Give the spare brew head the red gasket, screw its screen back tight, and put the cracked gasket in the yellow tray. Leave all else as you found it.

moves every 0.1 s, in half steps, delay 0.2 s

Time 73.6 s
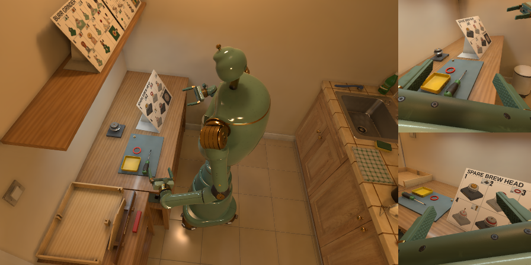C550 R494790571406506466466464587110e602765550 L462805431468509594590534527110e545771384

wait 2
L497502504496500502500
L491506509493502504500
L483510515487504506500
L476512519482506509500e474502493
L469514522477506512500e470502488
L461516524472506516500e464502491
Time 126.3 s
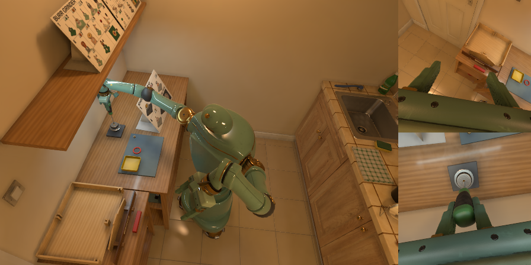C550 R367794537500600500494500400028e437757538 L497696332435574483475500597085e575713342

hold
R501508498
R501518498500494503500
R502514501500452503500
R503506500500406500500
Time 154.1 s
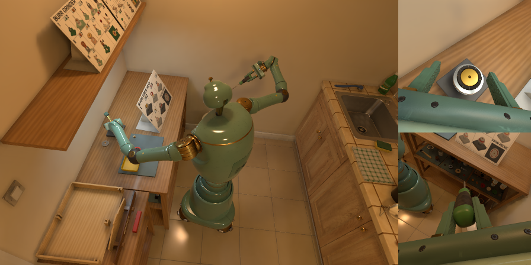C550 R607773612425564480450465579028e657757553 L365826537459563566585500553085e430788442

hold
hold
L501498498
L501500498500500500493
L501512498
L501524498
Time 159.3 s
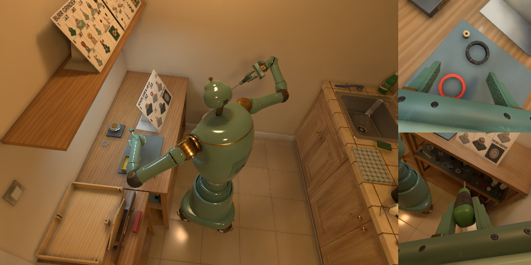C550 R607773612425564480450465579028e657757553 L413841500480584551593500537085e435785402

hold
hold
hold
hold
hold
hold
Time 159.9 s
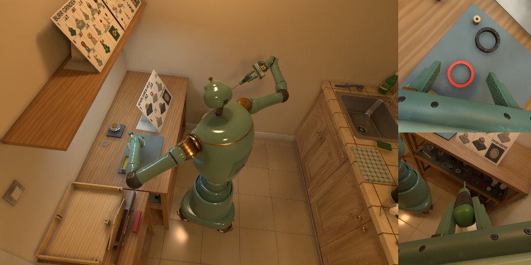C550 R607773612425564480450465579028e657757553 L413843495481586546592500538085e436782399

L498502499
hold
L501500498
hold
L500500500500498500493
L498508499
L498518499
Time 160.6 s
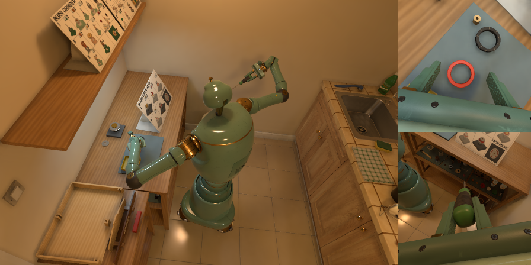C550 R607773612425564480450465579028e657757553 L413843495481586546592500539085e436782399

L498528499
L499534502e499510507
L499526502
L498516499
hold
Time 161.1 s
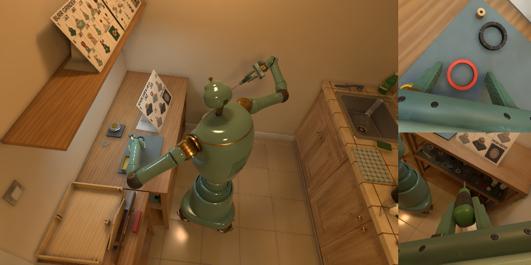C550 R607773612425564480450465579028e657757553 L413850495480587546592500539078e436785400

L501502498500500500460
L500498500500500500460
L500500500500500500460
L500500500500500500490
L500498500500500500490
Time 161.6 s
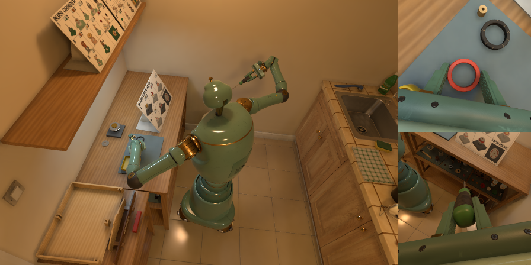C550 R607773612425564480450465579028e657757553 L413851495480586546592500539056e436785401

L500488500500500500490
L501476498
L501456498
L499438502
L486434512500496500500
L470442525500490500500
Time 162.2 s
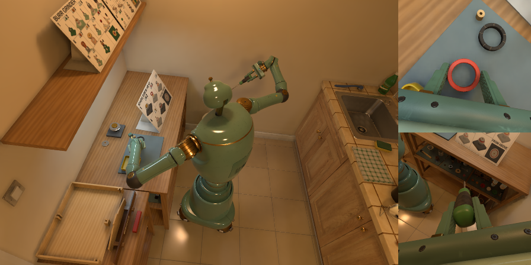C550 R607773612425564480450465579028e657757553 L413844495480586546592500539056e435781399

L448458548500484500500
L429472566500478500500
L417480578500472500500
L412482581499470502500
L410482580499470502500
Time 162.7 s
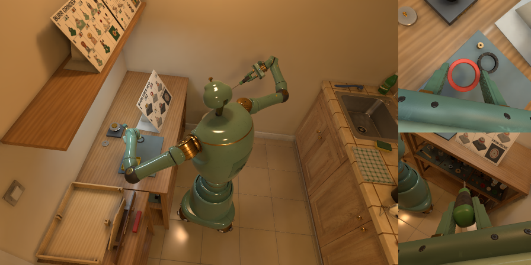C550 R607773612425564480450465579028e657757553 L403833504476587544587499549056e432784409

L410482580500470503500
L412484581500470503500e494482622
L416488579500472503500e497462624
L423492570500478503500e507458619
L435498558500484503500e517464609
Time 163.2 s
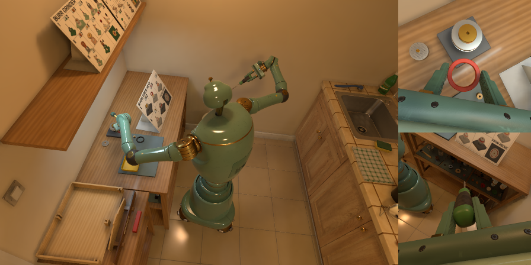C550 R607773612425564480450465579028e657757553 L379829525466587536571499570056e428785440

L457504540500490503500e519474583
L476506522e515484549
L488504506
L496502499
hold
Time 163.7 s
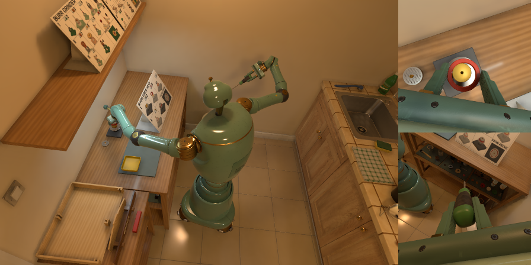C550 R607773612425564480450465579028e657757553 L365829539461587531562500579056e432776465

hold
L501506498
L501514498
L501524498
L500528500
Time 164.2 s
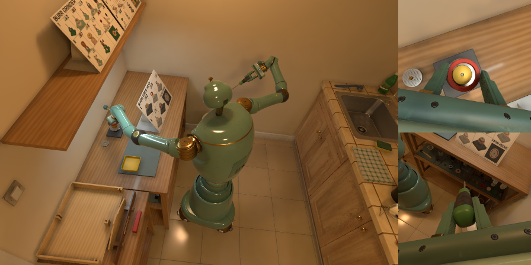C550 R607773612425564480450465579028e657757553 L365830538461587531562500579056e432776465

L500524500
L501518498
L501516498
L500516500
L500512500
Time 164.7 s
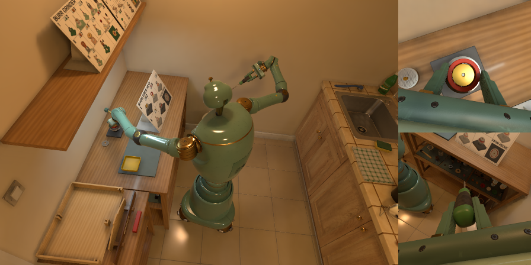C550 R607773612425564480450465579028e657757553 L365836538461587531562500579056e433779467

L501508498
hold
hold
L501506498500500500522
hold
hold
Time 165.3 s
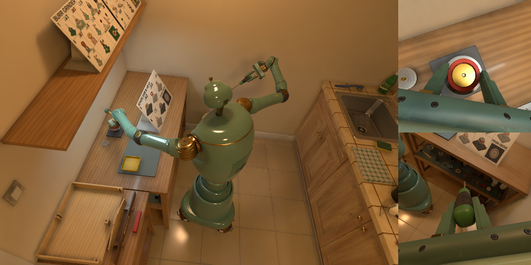C550 R607773612425564480450465579028e657757553 L365838539461586531562500579056e434780467

L499500502
L500492500
L501482498
L496474492502500501500
L491466483505502504500
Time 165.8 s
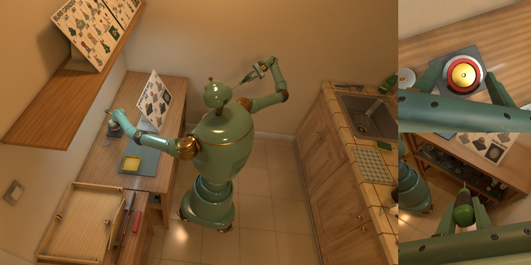C550 R607773612425564480450465579028e657757553 L365839539461586531562500579078e434780468

L482478461510506510500
L473502436515512517500
L465526417521514522500
L463536408524516524500
L464540412521514522500
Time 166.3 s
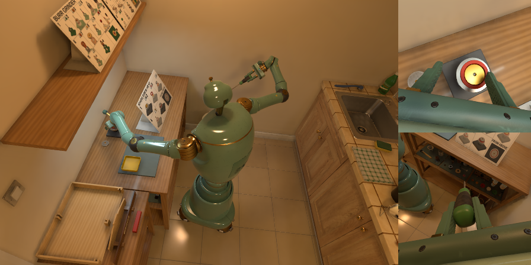C550 R607773612425563480450465579028e657757553 L361834529455580540566500575078e428784446

L467554412511510516500
L474540442507506510500
L485524463
L495512484
hold
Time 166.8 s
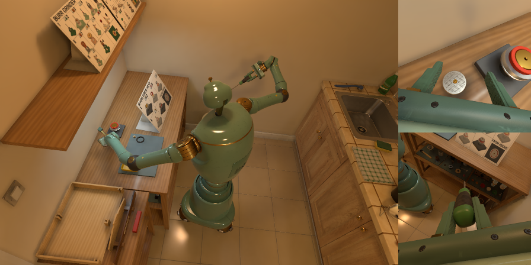C550 R606773612425564480450465579028e657757553 L353843511449566555573499568078e430791430

hold
hold
hold
hold
L501508498500500500494
L501518498
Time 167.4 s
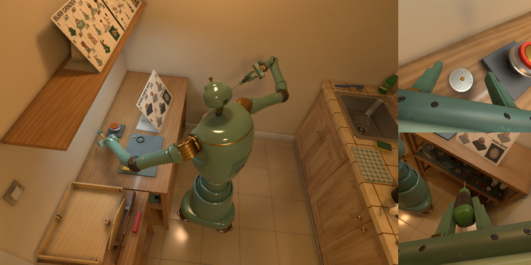C550 R607773612425564480450465579028e657757553 L352845509449566555573500568078e431791429

L502528501
L502532501
L501526498
L500514497
L500506500
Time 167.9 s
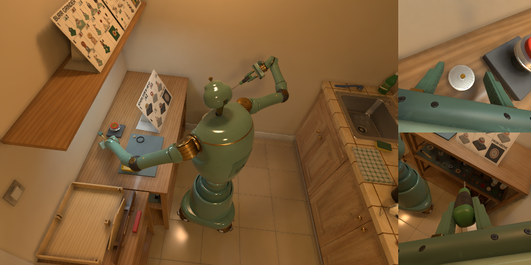C550 R607773612425564480450465579028e657757553 L353851509449566555573500568072e432794432

L500502500500500500460
L500500500500500500460
L500498497500500500460
L501498498500500500490
L500496500500500500490
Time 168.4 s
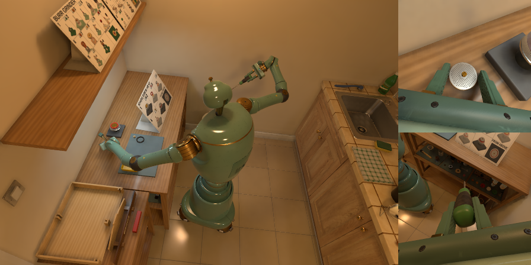C550 R607773612425564480450465579028e657757553 L353853509449566555573500568049e432794433

L500486500500500500490
L500472500
L501448498
L502428504
L508422522500506500500
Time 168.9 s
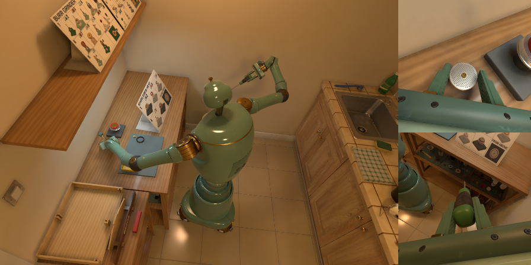C550 R607773612425564480450465579028e657757553 L352850509449566555573500568049e432793431

L522430547500512500500
L534442580500518500500
L545452603500522500500
L545468605500520500500
L540480592502516501500
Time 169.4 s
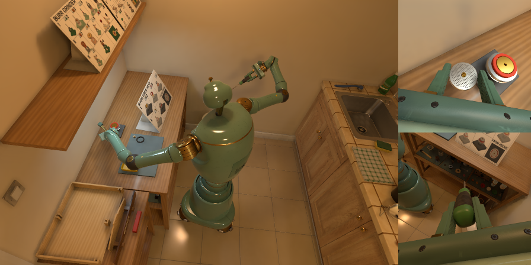C550 R607773612425564480450465579028e657757553 L357832518453566559578500563049e429787431

L528494562502510501500
L516502535
L506504515
hold
hold
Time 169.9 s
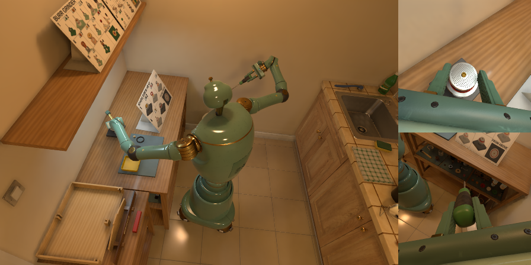C550 R607773612425564480450465579028e657757553 L365829538460565564585500553049e429786444

hold
L500506497
L500512497
L501518498
L501522498
L501520498
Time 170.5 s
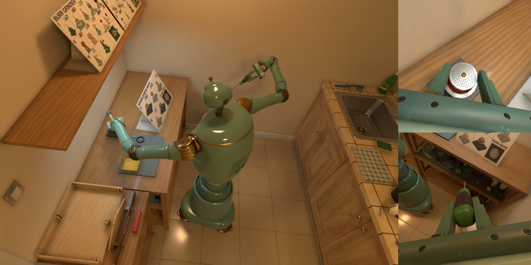C550 R607773612425564480450465579028e657757553 L365830539460565564585500553049e429787445

L501516498
L501510498
L501506498
hold
hold
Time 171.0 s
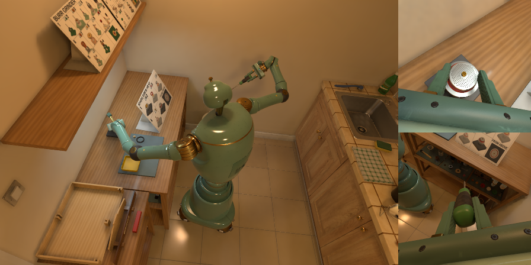C550 R607773612425564480450465579028e657757553 L365834539460565565585500553049e430789446

L501506498498500499527
hold
hold
hold
L500494500
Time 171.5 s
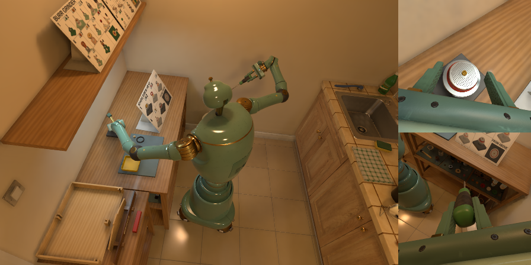C550 R607773612425564480450465579028e657757553 L366835539460566564585500553076e430789446

L500486500
L501470498
L502448497
L512428494502500501500
L526412490503500502500
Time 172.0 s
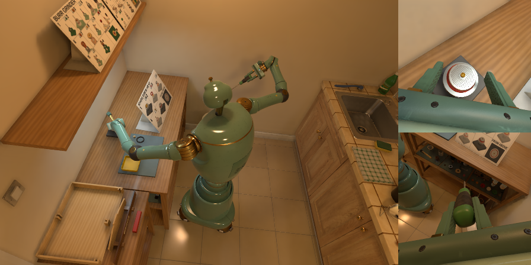C550 R607773612425564480450465579028e657757553 L366831539460566564585500553076e430788445

L538402487503500502500
L545392484503500502500
L550390481505500504500
L553388480
L553388480506500502500
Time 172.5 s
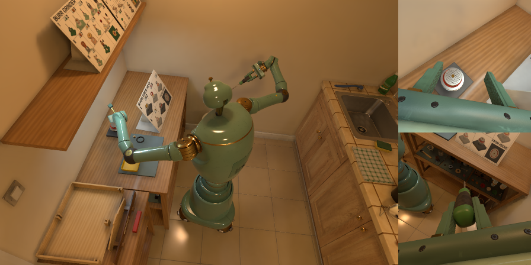C550 R607773612425564480450465579028e657757553 L375804535458562566584501553076e425778432

L552388482506500502500
L552388482505502504500
L552386482503502502500
L552388482503500502500
L555388482506500502500
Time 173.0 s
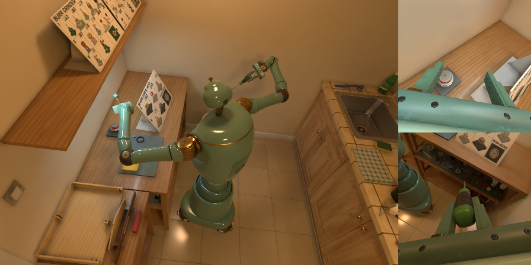C550 R607773612425564480450465579028e657757553 L388777531456558569585501553076e424769426

L553386480
L552386482503502502500
L553388483499504502500
L552390482494508498500
L551388484486514492500
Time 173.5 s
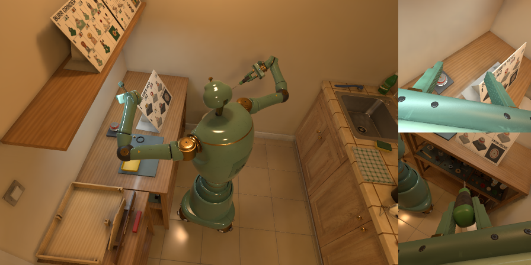C550 R607773612425564480450465579028e657757553 L403745525455555571585501553076e423754426

L549390485479520488500
L549390485474522488500
L549388482474522488500
L545388484480520490500
L540392488489516494500
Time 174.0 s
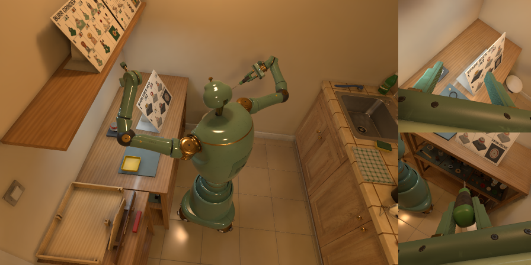C550 R607773612425564480450465579028e657757553 L415720522471569566592501540076e425736433

L530408490496510499500
L519436495500506500500
L508464496
L501486498
L498496499502500501500
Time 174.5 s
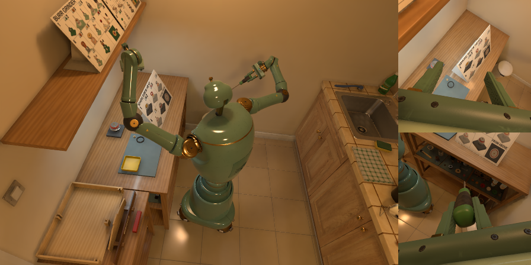C550 R607773612425564480450465579028e657757553 L423697519481575564596500529076e435714441

hold
hold
B500500501
B500500506
B500500513
B500500520
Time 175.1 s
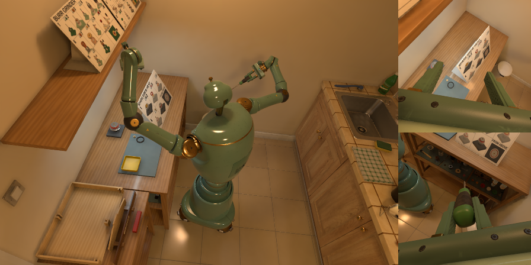C550 R606773612425564480450465579028e657757553 L423696519481574564596500529076e436713441

B500500528
B500500535
B500500541
B500500548
B500500554
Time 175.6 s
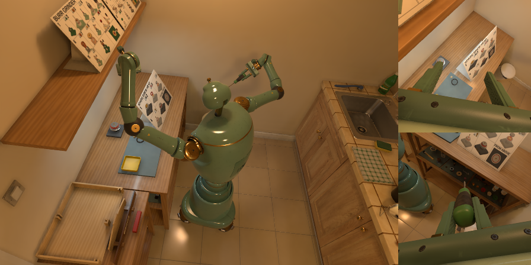C550 R594773616427563474443465575028e650757561 L419696508476574562593500537076e438713431

B500499559
B500499565
B500500570
B501500574
B501500577
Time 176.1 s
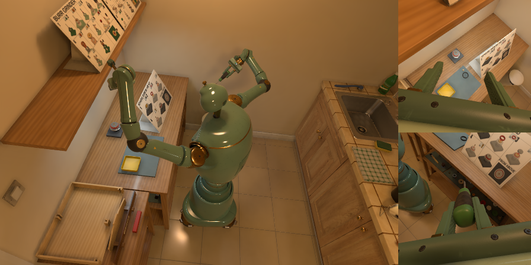C550 R558773620435563458428465560028e622757582 L412696475462574555582500557076e450713402

B500500580
B500500583
B500499586
B500499587
B500500587
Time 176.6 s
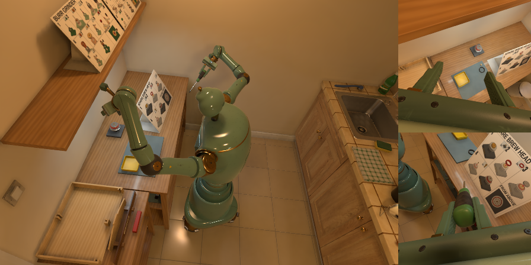C550 R518773615448564443415465539028e592757593 L414696437449574544565500576076e467713379

B500500587
B500500586
B501500586
B501500584
B500499582
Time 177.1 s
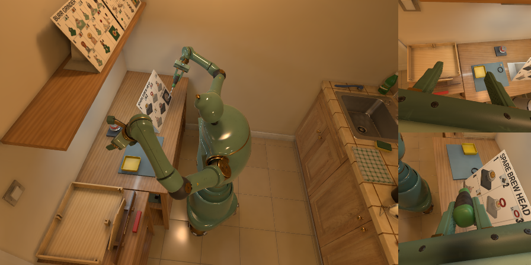C550 R472773595469564429407466510028e550757598 L429696393438574526538500593076e499713355

B500500578
B500500575
B500500571
B500499566
B500500561
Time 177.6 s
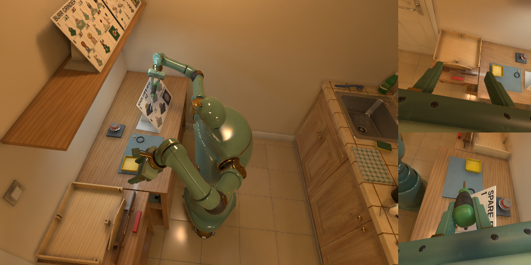C550 R435773561493564423408465480028e504757587 L458696356433574505507500600076e539713341

B500500556
B500500550
B500500543
B500500537
B500500530
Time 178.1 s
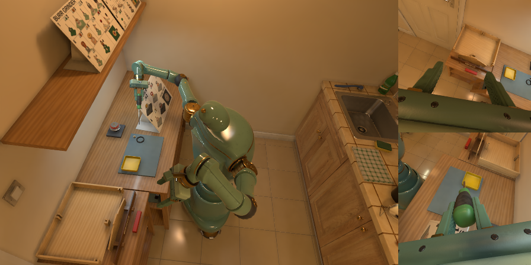C550 R418773536508564423414466463028e484757577 L480696339433574492487500599076e559713340

B500500523
B500500516
B500500509
hold
hold
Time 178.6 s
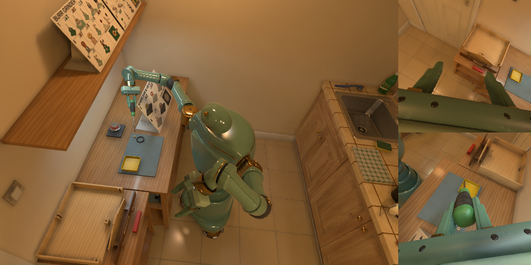C550 R412773521515564424418465454028e473757569 L493696332435574485477500597076e572713341

hold
R491508489498500499500
R477520474498502496500
R455538452496504492500
R437552437495506489500
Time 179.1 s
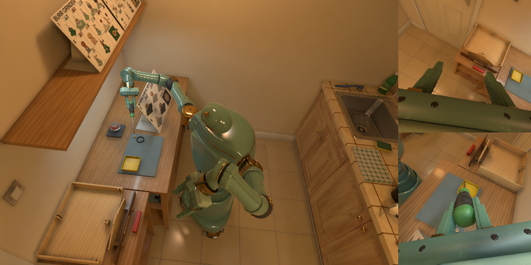C550 R410774519516563424418466454028e472757568 L494696332435574484477500597076e573713341

R415556439505504493500
R402552455517502500500
R389546477534500507500
R384536503548500511500
R401522531555506511500
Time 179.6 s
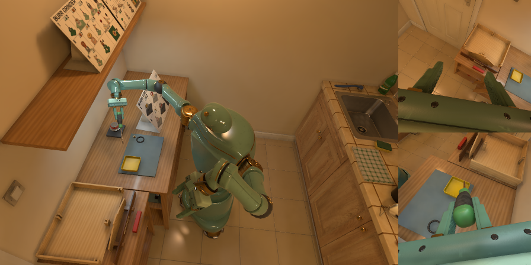C550 R390787506518567428415473454028e455757558 L494696332435574484477500597076e573713341

R427508557558512511500
R456492586559520509500
R475482604558524508500
R485480606556526507500
R489484597550524505500
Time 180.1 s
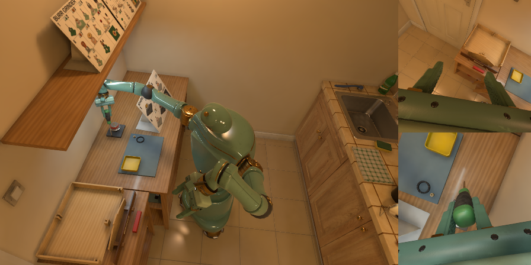C550 R370790519506594468412490453028e437753539 L494696332435574484477500597076e573713341

R493498570537518503500
R496512541522510503500
R499516519
R500512507503502499500
R502506501
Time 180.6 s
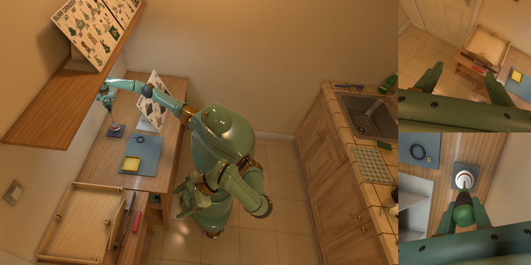C550 R367790538500600499406500466028e438751540 L494696332435574484477500597076e573713341

hold
hold
hold
R499504502
R498510503
R499510502502500501500
